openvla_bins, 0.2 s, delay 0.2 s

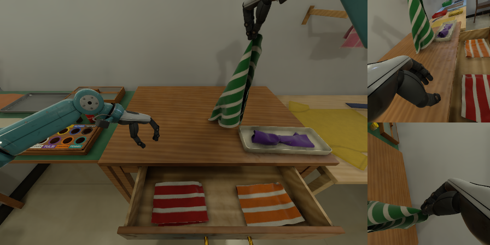R 208 -264 406, 28 44 86, -55 -66 51, 0, tips 14 45 125, 21 50 126, 3 48 126. L -127 68 497, 24 87 43, -76 44 -48, 35, tips 15 -22 124, 21 -72 125, 4 -72 126. Base. Head 0 42. Camera 1307, 0 -74 -67

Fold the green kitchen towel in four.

128 128 128 128 128 128 0 128 128 128 128 128 128 128 128 128 130 122 133 124 124 122 95 128 128 128 128 128 128 128 128 128 128 128 128 128 128
